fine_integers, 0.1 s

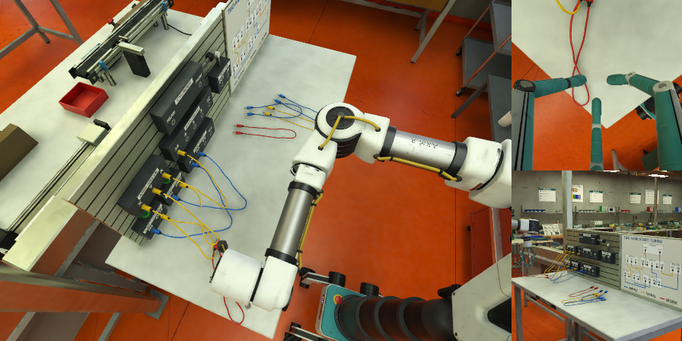R 529 76 116, 4 -4 -100, -97 -26 -3, 35, tips 0 -24 199, 20 12 199, -21 12 199. Base. Camera 471 135 899, 14 -47 -87, -95 -32 2
52868,7599,11595,24834,-19139,893,3474,0,-2400,19923,2040,1183,19942,-2068,1164,19912,0,0,0

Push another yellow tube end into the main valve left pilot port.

49265,11955,8299,23951,-17792,-1428,3494,0,-2415,19910,2017,1168,19901,-2076,1166,19907,-7,-2,0
